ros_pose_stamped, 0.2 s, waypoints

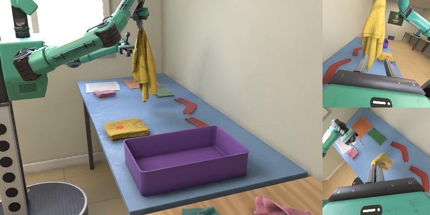R 680 -5 514, 24 46 -86, 82 -57 -8, 3. L 670 210 323, 0 -99 -15, -100 0 0, 50. Base. Camera 166 -1900 740, 30 89 -34, 95 -32 -2
right_pose: {position: {x: 0.6805, y: -0.0052, z: 0.5138}, orientation: {x: -0.859, y: -0.437, z: -0.217, w: 0.157}}
right_gripper: {position: 0.0031}
left_pose: {position: {x: 0.6703, y: 0.2101, z: 0.3232}, orientation: {x: 0.537, y: -0.535, z: 0.461, w: 0.462}}
left_gripper: {position: 0.0497}
base: {forward: 0.0000, left: 0.0000, turn_left: 0.000}

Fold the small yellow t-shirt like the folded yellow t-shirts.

right_pose: {position: {x: 0.6800, y: -0.0011, z: 0.5124}, orientation: {x: -0.756, y: -0.601, z: -0.243, w: 0.089}}
right_gripper: {position: 0.0019}
left_pose: {position: {x: 0.6683, y: 0.2023, z: 0.3232}, orientation: {x: 0.534, y: -0.533, z: 0.464, w: 0.464}}
base: {forward: 0.0001, left: 0.0000, turn_left: 0.000}
